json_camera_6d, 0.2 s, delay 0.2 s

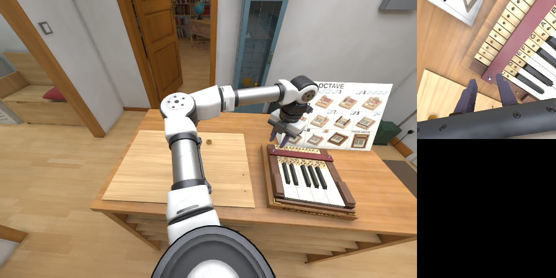R 276 11 607, 1 70 72, 62 56 -55, 36. Base. Camera 1459, 0 -70 -71
{"arm": {"position": [0.276, 0.011, 0.607], "rotation": [0.786, -0.447, 0.428, 0.619, 0.562, -0.549], "gripper": 0.036}, "base": [0.000, 0.000, 0.000]}

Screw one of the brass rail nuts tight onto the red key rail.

{"arm": {"position": [0.167, -0.008, 0.625], "rotation": [0.276, -0.687, 0.672, 0.961, 0.194, -0.197], "gripper": 0.036}, "base": [0.000, 0.000, 0.000]}
